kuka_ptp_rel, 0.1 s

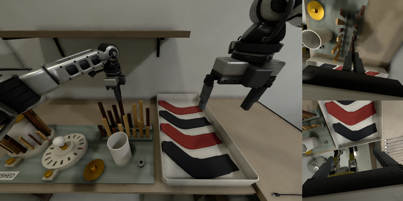R joints 130 51 -102 115 -60 98 -117, 353 -197 375, 0 0 -100, 0 -100 0, 110. L joints 91 28 -79 69 -93 101 -48, 549 173 265, 0 0 -100, 100 1 0, 7. Torso joints 437. Base. Camera 128 2 547, 82 2 -58, 2 -100 0

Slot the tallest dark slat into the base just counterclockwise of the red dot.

L: PTP_REL {A1 0.19, A2 -0.02, A3 0.06, A4 -0.03, A5 0.09, A6 0.20, A7 0.01}
L: GRIP(0.0)
